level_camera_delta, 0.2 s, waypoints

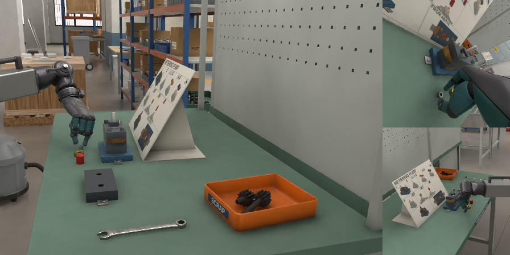R -339 360 1134, -12 97 -22, 87 0 -50, 8, tips 15 29 122, 15 67 123, 6 36 87, -9 31 78, -18 32 70. Base. Camera 388, 1 26 97, 100 -3 0

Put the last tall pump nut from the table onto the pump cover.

R501511501500501500495t500505500i500499500m500499500r500499499l500500499 B500500500
